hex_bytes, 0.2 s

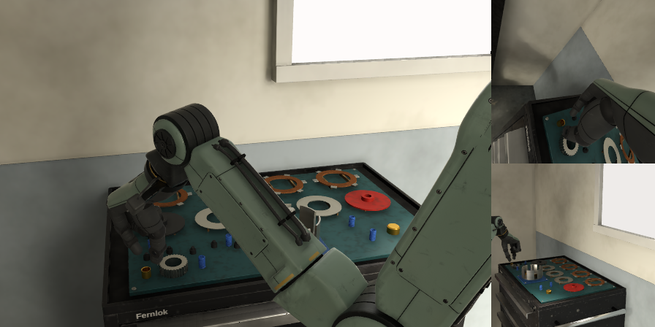R -169 424 676, 9 99 12, -81 0 59, 13, tips 20 33 149, 20 78 150, 8 53 90, -13 48 80. Base. Camera 476, 0 37 93, 100 0 0

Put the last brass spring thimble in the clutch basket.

83A8018D9800800800E2C800800800800800800800800800800800800800800800
